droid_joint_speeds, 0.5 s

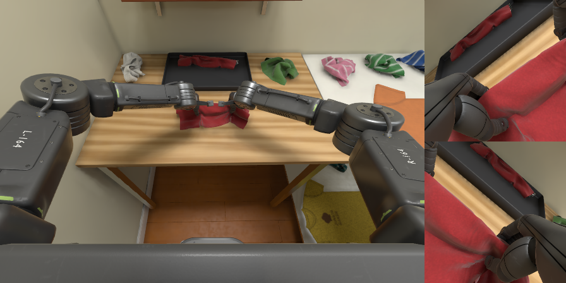R joints 69 25 -92 75 41 -51 68, 634 -80 875, 0 8 -100, 100 3 1, 5, tips 14 36 102, 18 53 105, 4 55 105, -10 48 102, -23 50 92. L joints 82 20 -113 75 47 -47 86, 628 62 875, 0 -9 -100, -100 -4 1, 7, tips 14 -30 104, 18 -50 105, 3 -50 104, -10 -51 102, -23 -55 92. Torso joints 780. Base. Head 0 57. Camera 125 0 1436, 54 0 -84, 0 -100 0

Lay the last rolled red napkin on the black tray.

[0.08, 0.03, 0.05, 0.06, 0.14, -0.08, -0.09, 1.00, 0.000, 0.000, 0.000, 0.000, 0.000, 0.000, 0.001, -0.002, 0.001, 0.000, 0.000, 0.000, 0.000, -0.002, 0.000, 0.09, 0.04, 0.05, 0.07, 0.09, -0.07, -0.07, 1.00, 0.000, -0.013, -0.005, -0.002, 0.006, -0.003, 0.000, 0.005, -0.002, 0.000, 0.000, 0.000, 0.000, 0.000, 0.000, 0.000, 0.000, 0.000, 0.000, 0.00, 0.00]
